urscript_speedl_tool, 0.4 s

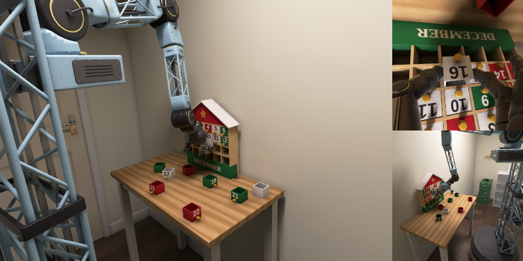R 16 405 1213, 33 71 62, -78 -17 61, 46, tips 0 -36 176, 30 99 175, 0 33 178, -30 94 177. Camera 562, -2 25 97, 100 7 0

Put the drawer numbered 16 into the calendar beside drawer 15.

speedl(in_tool([-0.017, 0.000, 0.010, 0.04, 0.04, 0.05]), a=5)
rq_move(203)
set_thumb([0.000, 0.000, 0.000])
set_index([0.000, 0.000, 0.000])
set_middle([0.000, 0.000, 0.000])
set_ring([0.000, 0.000, 0.000])
